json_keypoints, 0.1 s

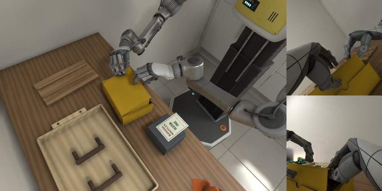R 640 -176 110, 34 82 -46, 73 8 68, 6, tips 15 32 135, 23 50 134, 7 57 135, -11 62 132. L 593 -95 118, 58 -27 -77, -69 33 -64, 37, tips 14 -24 134, 25 -77 136, 6 -77 135, -11 -78 131. Base. Camera 880 317 751, -34 -44 -83, -85 52 7
{"right": {"points": [599.8, -274.7, 164.5, 630.9, -176.9, 101.0, 649.6, -175.0, 118.4], "thumb": [15.4, 31.8, 134.8], "index": [23.3, 50.0, 133.5], "middle": [7.2, 57.2, 134.7], "ring": [-10.6, 62.3, 131.8]}, "left": {"points": [523.3, -62.7, 210.5, 573.4, -86.0, 100.3, 612.6, -104.5, 136.5], "thumb": [14.2, -24.2, 134.4], "index": [24.7, -76.8, 135.6], "middle": [6.3, -77.0, 135.2], "ring": [-10.9, -77.6, 131.2]}, "base": [0.0, 0.0, 0.000]}

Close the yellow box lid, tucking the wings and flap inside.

{"right": {"points": [601.3, -276.6, 162.4, 630.9, -179.3, 97.4, 650.8, -177.1, 115.2], "thumb": [15.4, 30.8, 134.8], "index": [23.2, 50.7, 133.2], "middle": [7.2, 58.2, 134.7], "ring": [-10.6, 63.3, 131.8]}, "left": {"points": [523.8, -62.6, 210.4, 573.9, -86.0, 100.3, 612.9, -104.4, 136.2], "thumb": [14.1, -23.9, 134.4], "index": [24.7, -76.2, 135.5], "middle": [6.2, -76.4, 135.2], "ring": [-11.4, -77.8, 131.1]}, "base": [0.1, 0.0, 0.000]}
